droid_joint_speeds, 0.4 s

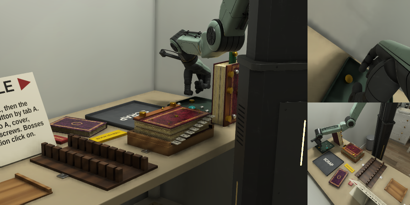R joints -10 27 59 -34 -69 68, 720 9 40, 0 0 -100, 63 -77 0, 16, tips 22 32 128, 23 81 131, 8 52 89, -13 48 79. Torso joints 764. Base. Camera -1208 546 535, 95 -18 -26, -19 -98 1

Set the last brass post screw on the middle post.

[-0.01, 0.15, -0.47, -0.09, 0.24, 0.23, 0.86, 0.000, 0.000, 0.000, 0.000, 0.000, 0.000, 0.000, 0.000, 0.000, 0.000, 0.000, 0.000, 0.000, 0.000, 0.000, 0.000]
